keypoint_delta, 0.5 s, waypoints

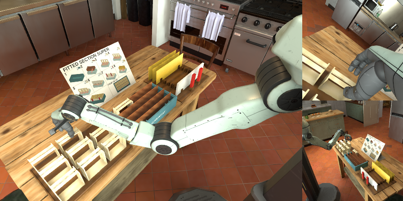R -363 719 544, -1 100 2, -76 -2 65, 44, tips 19 25 149, 31 88 150, 8 88 150, -13 49 80. Base. Camera 871, 2 69 72, 100 -2 0

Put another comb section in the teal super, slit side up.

R498502498498501500499500500t500500500i500500500m500500500r500500500 B500500500
